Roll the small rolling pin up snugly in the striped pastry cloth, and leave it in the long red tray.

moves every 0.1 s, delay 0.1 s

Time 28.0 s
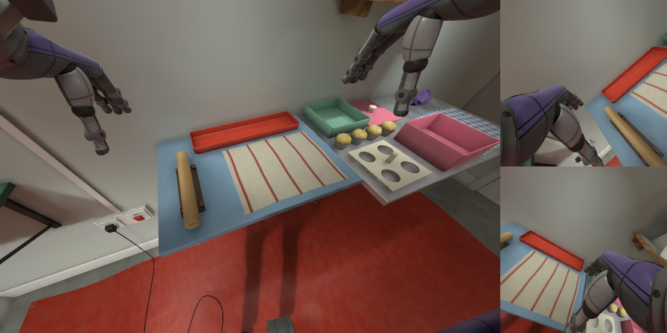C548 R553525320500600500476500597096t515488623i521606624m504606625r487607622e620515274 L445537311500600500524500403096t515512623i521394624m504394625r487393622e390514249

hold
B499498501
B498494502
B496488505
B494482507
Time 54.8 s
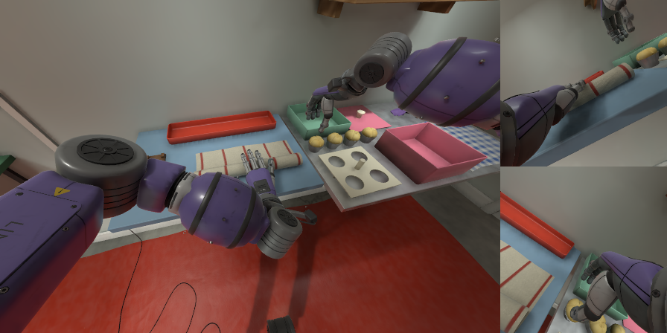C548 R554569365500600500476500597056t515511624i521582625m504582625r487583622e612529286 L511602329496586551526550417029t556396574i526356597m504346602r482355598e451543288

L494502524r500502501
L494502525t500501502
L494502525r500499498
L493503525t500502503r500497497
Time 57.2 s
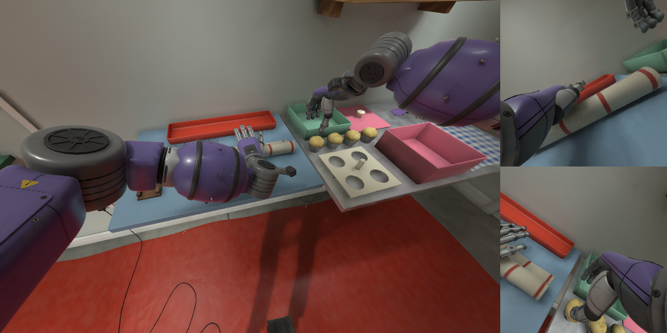C548 R554569365500600500476500597056t515511624i521582625m504582625r487583622e612529286 L505597353497586551526549417030t555396574i526356597m504346602r482355597e446539288

L507504470
L505507478
L503509488
L501508495
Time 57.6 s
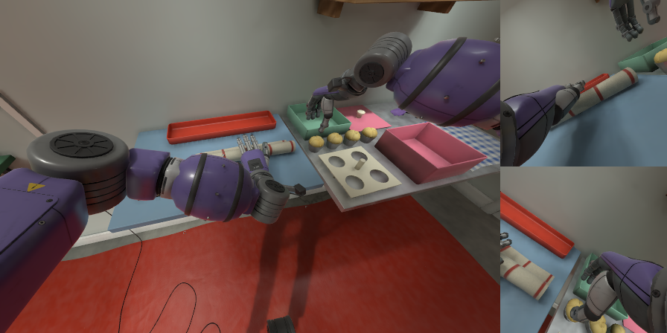C548 R554569365500600500476500597056t515511624i521582625m504582625r487583622e612529286 L508599341496586551526550417030t555396574i526356597m504346602r482355597e447541288

L500506499
hold
hold
hold
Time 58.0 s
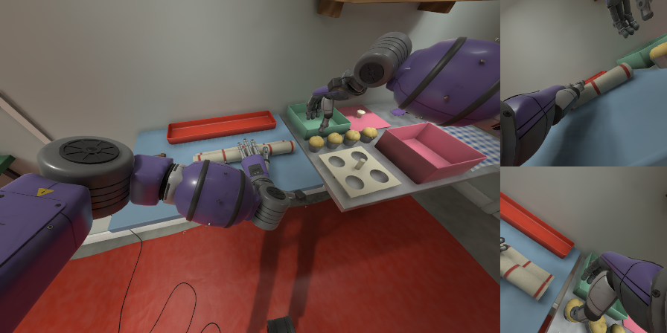C548 R554569365500600500476500597056t515511624i521582625m504582625r487583622e612529286 L508601339496586551526550417030t555396574i526356597m504346602r482355597e447543288

L500501501
L500502504
L499503508
L497503513
L496503517501500500500
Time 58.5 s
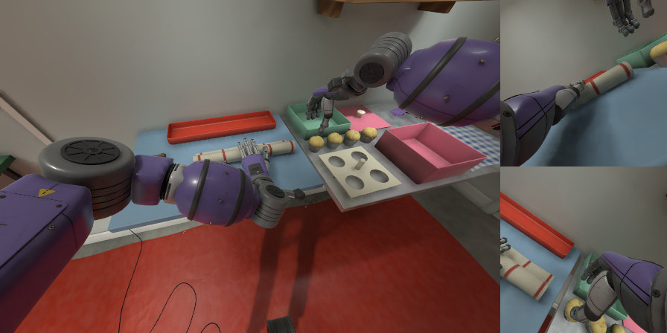C548 R554569365500600500476500597056t515511624i521582625m504582625r487583622e612529286 L508602341496586551526550417030t555396574i526356597m504346602r482355597e447543288

L495503521t500500501
L494503523502500501500
L494503525503500501500
L494502526502500501500
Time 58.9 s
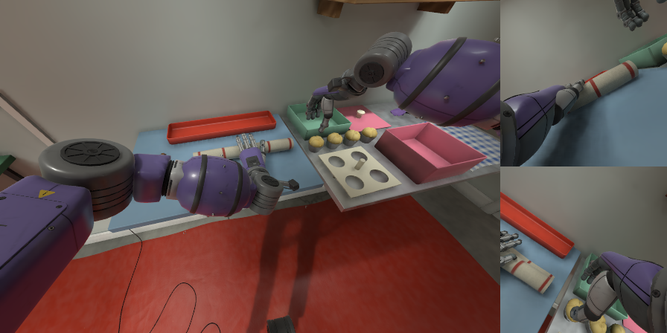C548 R554569365500600500476499597056t515511624i521582625m504582625r487583622e612529286 L506602350496585553526552418029t556395572i526356597m504346602r482355597e447544288

L493502528501500501500t499502503
L493502528501500500500t500502504
L493502527t500502504
L493503526
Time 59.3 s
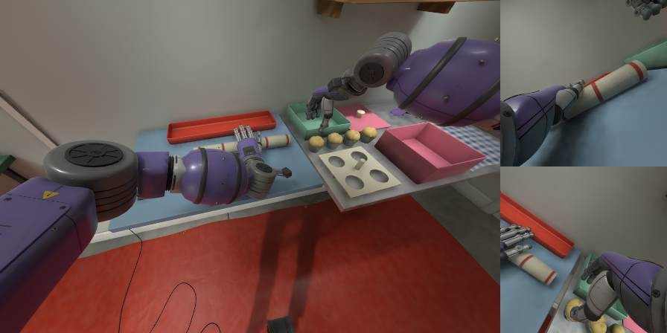C548 R554569365500600500476499597056t515511624i521582625m504582625r487583622e612529286 L503601362496583556526555420029t555395573i526356597m504346602r482355597e448545288

L492504526499500501500
L493504522
L495504515t500501501
L496505509
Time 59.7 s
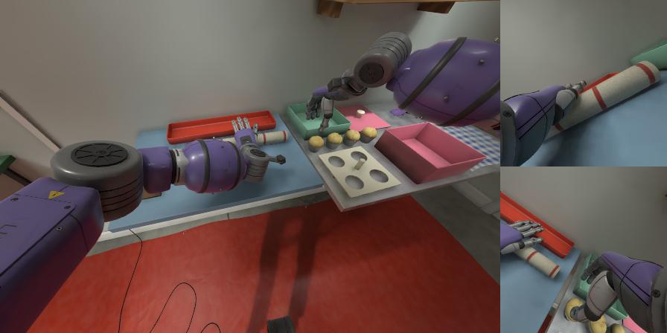C548 R554569365500600500476499597056t515511624i521582625m504582625r487583622e612529286 L501600372496583555526554420031t556397576i526356597m504346602r482355597e450545288

Lt499500500
hold
Lt500499499
hold
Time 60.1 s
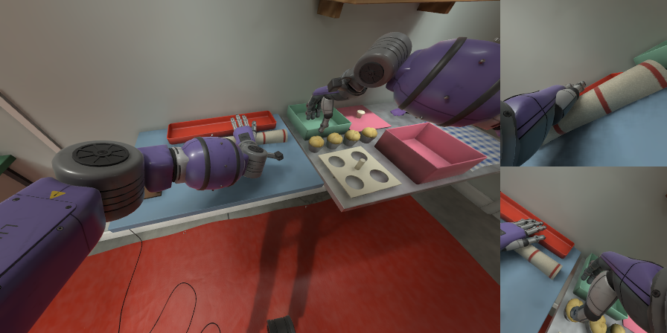C548 R554569365500600500476499597056t515511624i521582625m504582625r487583622e612529287 L500600375496583555526554420030t555397576i526356597m504346602r482355597e451545288

hold
hold
L499502500t501500500
L499498500
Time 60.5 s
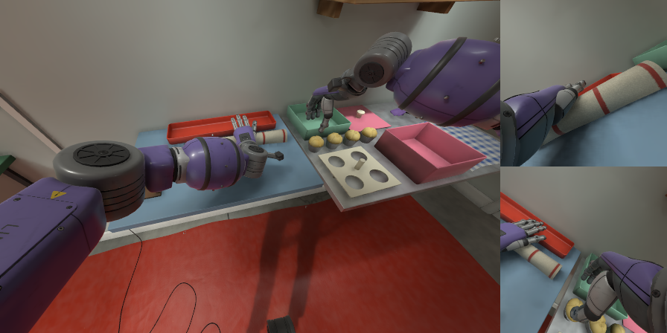C548 R554569365500600500476499597056t515511624i521582625m504582625r487583622e612529286 L500600375496583555525554420030t556396575i526356597m504346602r482355597e451545288

L497491499t499499500e492501499
R499500500 L494483497t497499500e486497499
R497500500 L486479491498500500500t498499500
R492500500 L478477485496500500500
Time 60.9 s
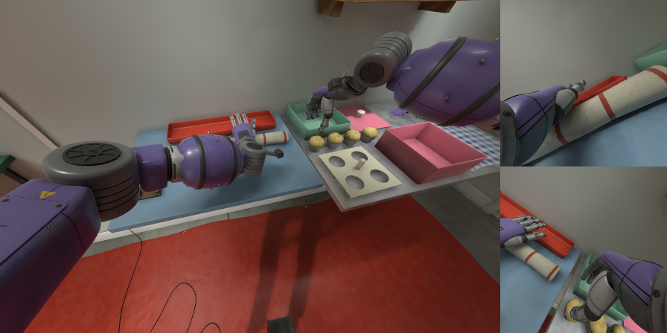C548 R554569365500600500476500597056t515511624i521582625m504582625r487583622e612529286 L499596373495583555525554420030t555396575i526356597m504346602r482355597e448544287

R483502500501501500500 L468479479495500501500t501500500
R473503500502501500500 L460480474494500501500t501500500e453478489
R462504501503500501500 L455481472494500501500t501500500e450475484
R454503501504500501500 L454481471493500501500t501500500e452476480
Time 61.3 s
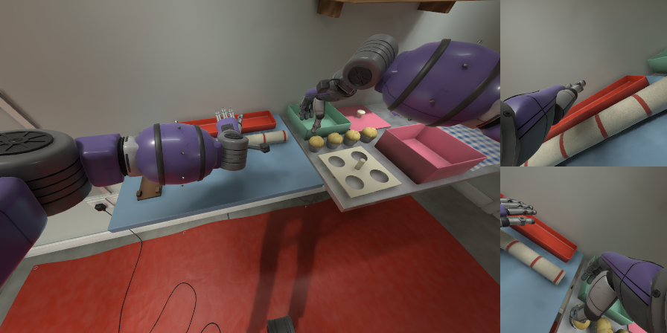C548 R547570365499600502477498597056t515511624i521582625m504582625r487583622e609530289 L486587365495587549525549416030t556396575i526356597m504346602r482355597e431536284

R449504501504500501500 L455482470492500501500t501501500e453479475
R447505501504500501500 L453481469492500501500t501500500e455479471
R448505501504500500500 L454482470493500500500t499500500e456479466
R449505501504500500500 L453481470493500500500e459480462
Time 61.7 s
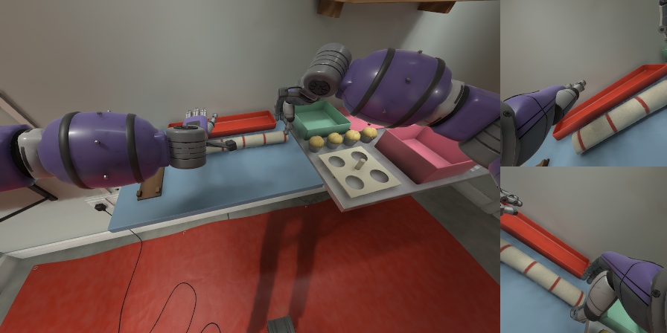C548 R526572365498600507477492597056t515511624i521582625m504582625r487583622e598532299 L466579351494591541524541412030t557397574i526356597m504346602r482355597e411527274

R451505501504500501500 L454481470493500501500e462481459
R457507501503500501500 L456483471493500501500e467484458
R463507500 L460484473493500501500e472487459
R472506500501500500500 L466486478494500501500e480490465
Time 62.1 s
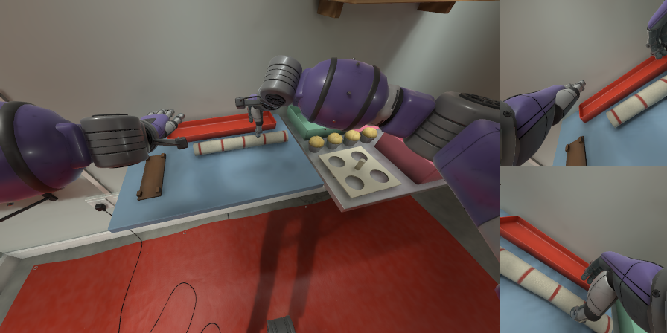C548 R505574366497599512477487596056t515511624i521582625m504582625r487583622e582535307 L446571338494595532524532408030t556396574i526356597m504346602r482355597e394519256

R481505501 L475490484496500500500
R489504501 L485494490497500500500
R495504500 L493498496
hold
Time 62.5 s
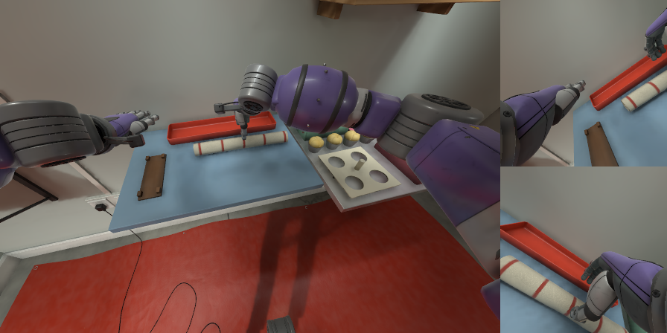C548 R495577366497599513477487596056t515511624i521582625m504582625r487583622e574537310 L435567330493596526523526406030t555396574i526356597m504346602r482355597e388517244

hold
L500500500
hold
R501504499
R501509497
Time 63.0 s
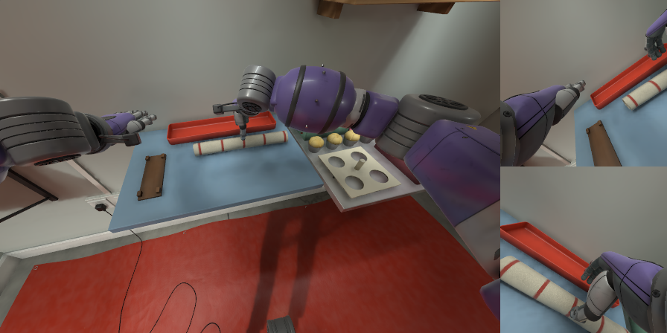C548 R495577366497599513477487596056t515511624i521582625m504582625r487583622e574537310 L435567330493597525523526406030t555396574i526356597m504346602r482355597e388517244

R502516497
R502520497501501501500
R501521498
R500518499500500500500
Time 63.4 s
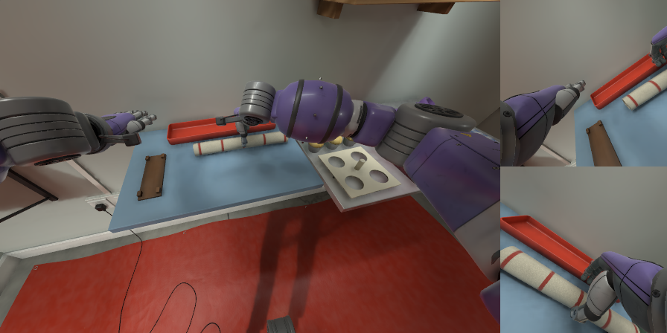C548 R496584364496599514478486596056t515511624i521582625m504582625r487583622e575540309 L435567330493597525523526406030t555396574i526356597m504346602r482355597e388517244

R501514499
R500509500t500504500i500497500m500497500r500497500
R500504501t500507500i500495500m500495500r500495500
R499501502i500495500r500495500
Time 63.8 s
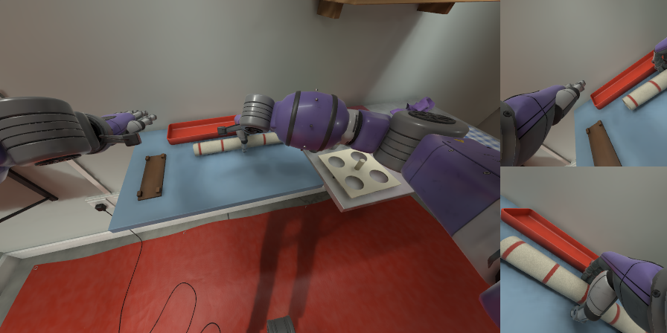C548 R496590364497599514477486596052t515513624i521580625m504581625r488581622e575543308 L435567330493597525523526406030t555396574i526356597m504346602r482355597e388517244

R500500502t500504500i500495500m500495500r500495500
R500500502t500503500i500496500m500495500r500495500
R500500503t500503500i500496500m500495500r500495500
R499500503t499503500i500496500m500495500r500494500
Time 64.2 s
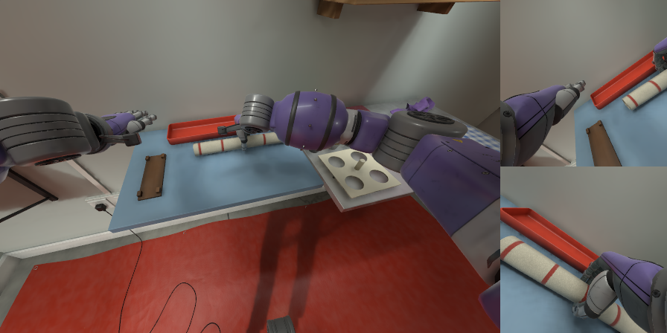C548 R496590365497599514477486596040t516519624i521574625m504574625r488574622e574543308 L435567330493597525523526406030t555396574i526356597m504346602r482355597e388517244

R499500502t499504500i500496500m500495500r500494500
R499500502t500504500i500496500m500495500r500494500
R499500502t500505500i500496500m500495500r500494500
R499500502t500501500i500496500m500495500r500494499
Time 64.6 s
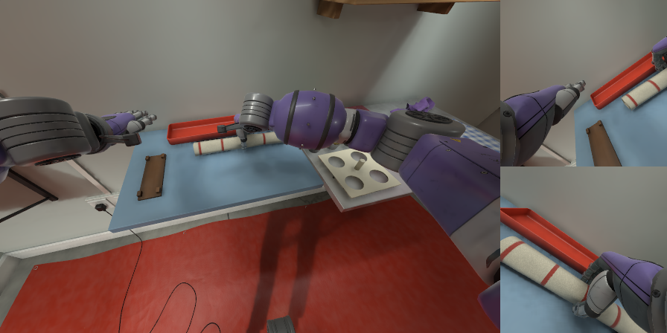C548 R495590366497599514477486596036t515519625i521570625m504569626r487569622e574543308 L435567330493597525523526406030t555396574i526356597m504346602r482355597e388517244

Ri500495500m500494500r500493499
Ri500495500m500494499r500493499
Ri500495500m500493499r500494499
Rt500504499i500494500m500493499r501493499
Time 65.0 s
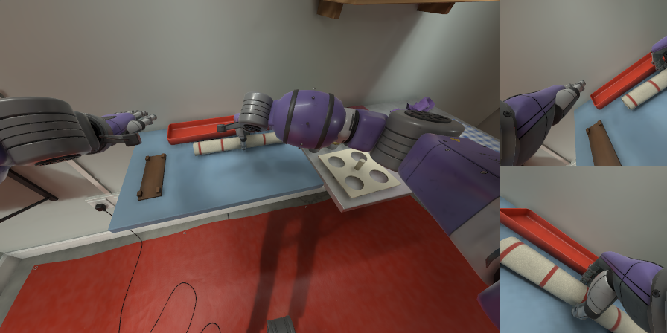C548 R495590367497599514477486596036t515515625i521565626m504565626r487564622e573543308 L435567330493597525523526406030t555396574i526356597m504346602r482355597e388517244

Ri500494500
Rt499505499i500493499m500499499r500494499
Rt499505500i500492499r500494499
Rt499506500i500496499m500498499r500494499
Rt500513499i500493498m500496499r501497499
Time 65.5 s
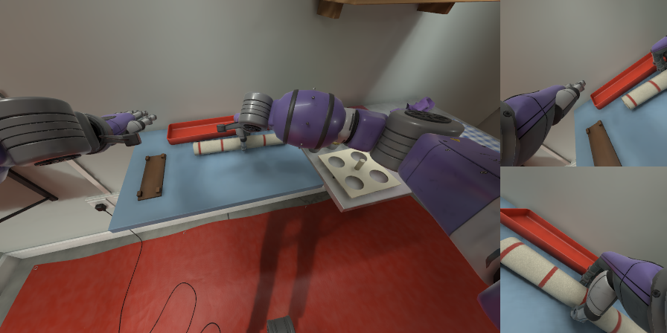C548 R495589367497599514477486596036t516511625i521561626m504562625r487560622e573543308 L435567330493597525523526406030t555396574i526356597m504346602r482355597e388517244

Rt500520498i500491497m500495499r501496499
Rt500523497i500489496m500495498
R500498500
R500494501t500523497i499488496
R500487501m501494498
R500480501
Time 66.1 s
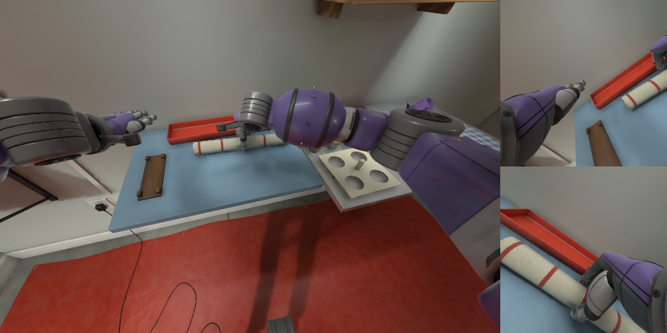C548 R495589367497599513477486596035t516511625i521561626m504561625r487560623e573542308 L435567330493597525523526406030t555396574i526356597m504346602r482355597e388517244

R496477504500499500500
R492478509500498500500r500495498
R487482516500497500500 L500500500
R483487522500496500500
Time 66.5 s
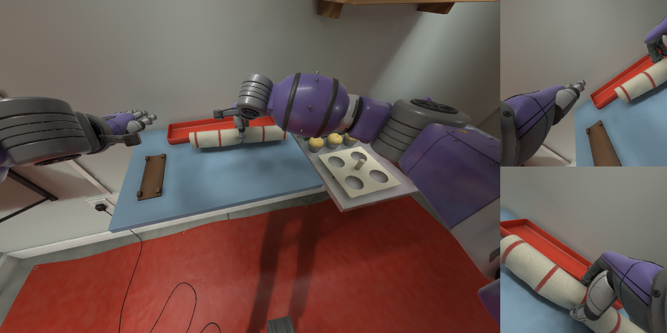C548 R493580369497599514476486596035t516511625i520561626m504561625r487559623e572538310 L435567330493597525523526406030t555396574i526356597m504346602r482355597e388517244

R480491525500496500500
R479495528500496500500
R479499528
R479502527501499500500
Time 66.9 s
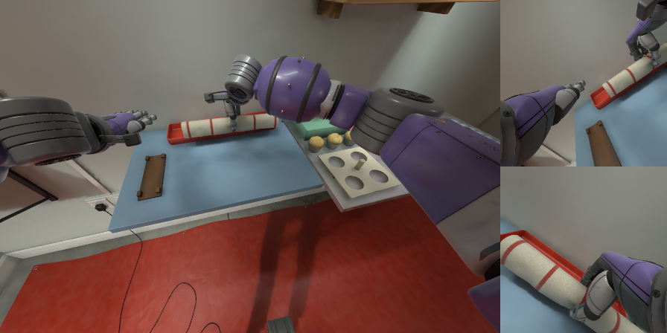C548 R485576379496599513470487595035t517511625i520561626m504561625r487559622e561535312 L435567330493597525523526406030t555396574i526356597m504346602r482355597e388517244

R482503525501499500500
R485503521
R490502515
R493502509
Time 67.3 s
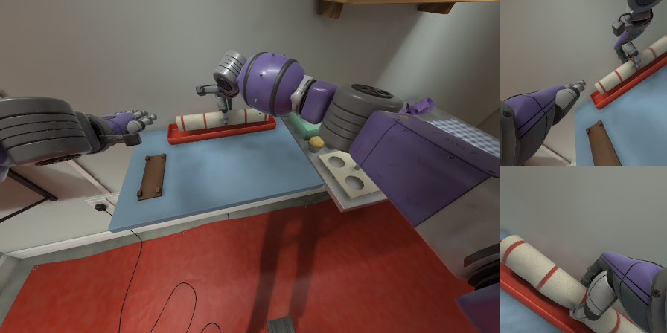C548 R478577390496599513469487594035t517511625i520561626m504561625r487559622e546534312 L435567330493597525523526406030t555396574i526356597m504346602r482355597e388517244

hold
R499500501
hold
hold
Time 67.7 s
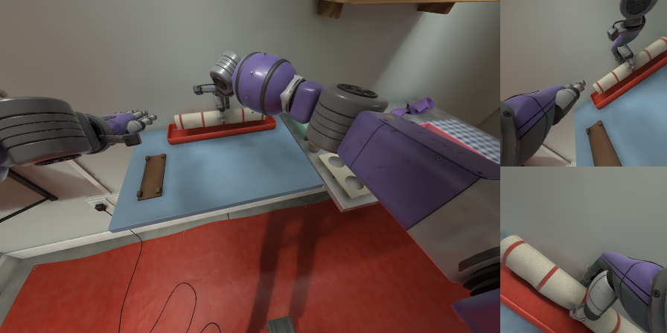C548 R476578392496599513469486594035t517511625i520561626m504561625r487559622e541534312 L435567330493597525523526406030t555396574i526356597m504346602r482355597e388517244

hold
hold
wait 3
R500502500
R500506500
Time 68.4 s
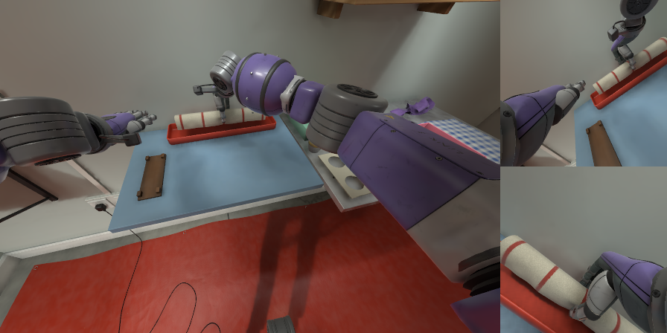C548 R476578392496599513469486594035t517511625i520561626m504561625r487559622e541534312 L435567330493597525523526406030t555396574i526356597m504346602r482355597e388517244

R499511501
R499513501500499500500
R500514500
R500513499
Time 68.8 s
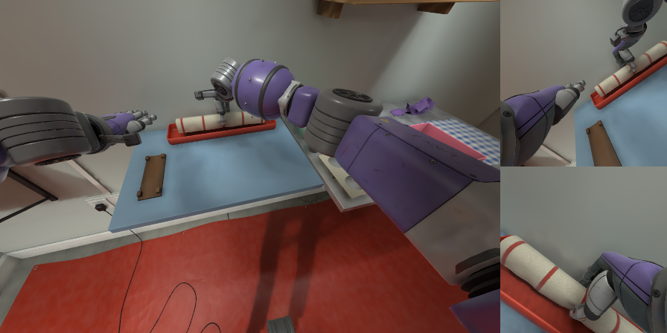C548 R475582393496599513469486594035t517511625i520561626m504561625r487559622e540536312 L435567330493597525523526406030t555396574i526356597m504346602r482355597e388517244

R500510498
R500506496
R501504495
R502503495
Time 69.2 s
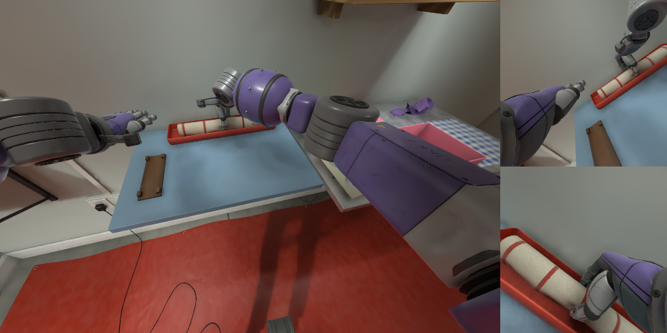C548 R475587392496599513468486594035t517511625i520561626m504561625r487559622e541538311 L435567330493597525523526406030t555396574i526356597m504346602r482355597e388517244

R501502496
R501501497
hold
hold
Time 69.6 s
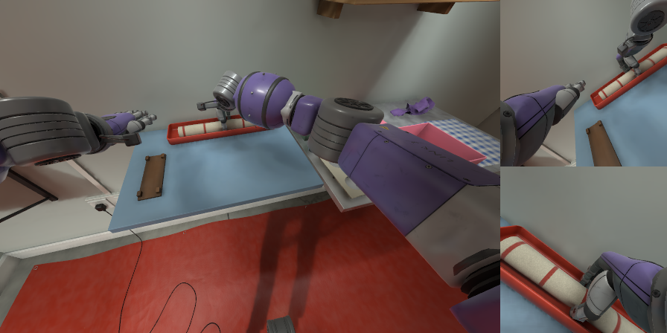C548 R476588390496599513468486594035t517511625i520561626m504561625r487559622e543539311 L435567330493597525523526406030t555396574i526356597m504346602r482355597e388517244

hold
hold
R500500500t499522497i500490497m500496499r501498499
Rt499515499i500501499m500505500r500507500
Rt498507499i501513499m500514500r500515500
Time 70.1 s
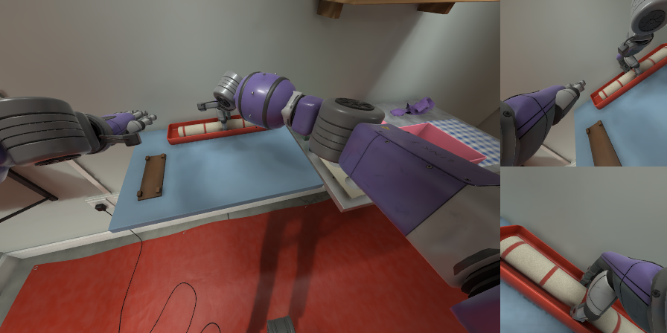C548 R476588390496599513468486594035t517512625i521562626m504561626r487560622e543539311 L435567330493597525523526406030t555396574i526356597m504346602r482355597e388517244

Rt498503499i500515499m500514499r500517499
Ri500513499m500513499r501514499
Ri500507500m500506500r501507499
Ri500502500r500502500
